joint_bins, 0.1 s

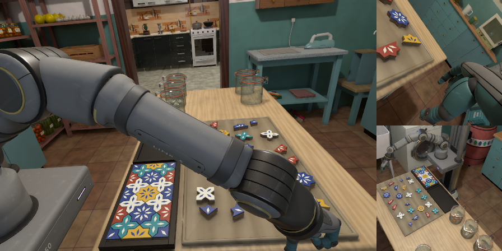R joints 10 53 -7 66 42 33 -57, 666 -80 854, 2 0 -100, 97 25 2, 38, tips 13 5 104, 13 74 106, 5 37 63. Torso joints 508. Base. Camera 492 -325 1223, -4 90 -44, 100 1 -8

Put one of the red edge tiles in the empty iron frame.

118 128 126 130 126 123 137 119 128 128 128 128 128 128 128 128 128 128 128 128 128
